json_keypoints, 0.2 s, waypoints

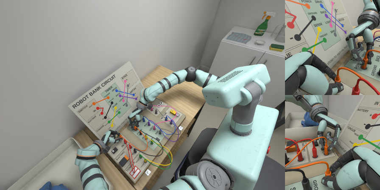R 510 219 897, -50 45 -74, 67 74 -1, 0, tips 14 31 104, 15 49 105, 6 37 53. L 536 313 898, -37 -57 -73, -83 55 -1, 1, tips 13 -29 104, 14 -47 105, 6 -38 53. Base. Camera 221 390 1568, 48 -43 -77, -74 -67 -9
{"right": {"points": [570.8, 165.4, 985.8, 503.6, 211.8, 897.3, 517.0, 226.7, 897.2], "thumb": [14.4, 31.3, 104.2], "index": [14.7, 49.1, 104.8], "middle": [5.7, 37.5, 53.2]}, "left": {"points": [580.9, 381.5, 986.0, 527.5, 318.6, 898.2, 544.9, 307.1, 898.4], "thumb": [13.4, -29.2, 103.8], "index": [13.5, -47.3, 104.6], "middle": [5.6, -38.0, 53.0]}, "base": [0.0, 0.0, 0.000]}

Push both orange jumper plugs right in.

{"right": {"points": [572.4, 166.7, 982.5, 503.5, 211.9, 894.6, 516.6, 227.2, 894.5], "thumb": [15.8, 54.8, 93.4], "index": [17.2, 27.1, 94.2], "middle": [5.7, 37.0, 53.5]}, "left": {"points": [580.8, 382.2, 983.1, 527.8, 319.1, 895.3, 544.5, 308.1, 895.4], "thumb": [14.4, -51.4, 93.9], "index": [18.1, -25.4, 93.7], "middle": [5.5, -37.5, 53.6]}, "base": [-0.1, 0.0, 0.000]}
